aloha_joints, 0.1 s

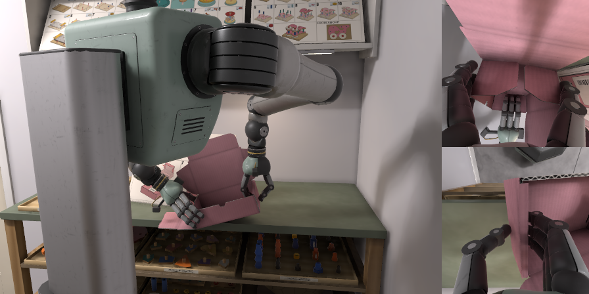R joints 82 4 -102 77 -74 -6 38, 524 35 90, 3 2 -100, -57 82 0, 11, tips 0 -15 142, 23 14 145, 0 14 145, -23 14 145. L joints 60 73 -122 119 11 -7 -38, 404 195 40, 46 -61 -64, 80 61 0, 126, tips 0 84 140, 23 -69 147, 0 -71 146, -23 -72 146. Torso joints 859. Base. Camera -431 -592 508, 76 62 -21, 63 -78 -2
[1.045, 1.268, -2.123, 2.071, 0.187, -0.116, -0.664, 1.00, 0.000, 0.084, 0.140, 0.023, -0.069, 0.147, 0.000, -0.071, 0.146, -0.023, -0.072, 0.146, 1.435, 0.068, -1.776, 1.335, -1.300, -0.104, 0.668, 0.09, 0.000, -0.015, 0.142, 0.023, 0.014, 0.145, 0.000, 0.014, 0.145, -0.023, 0.014, 0.145, 0.859, 0.000, 0.000, 0.000]

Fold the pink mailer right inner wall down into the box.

[1.044, 1.265, -2.122, 2.070, 0.187, -0.118, -0.662, 0.97, 0.000, 0.081, 0.142, 0.023, -0.070, 0.147, 0.000, -0.069, 0.146, -0.023, -0.068, 0.148, 1.402, 0.053, -1.797, 1.296, -1.268, -0.119, 0.642, 0.00, 0.000, -0.012, 0.141, 0.023, 0.012, 0.144, 0.000, 0.012, 0.145, -0.023, 0.014, 0.145, 0.859, 0.000, 0.000, 0.000]
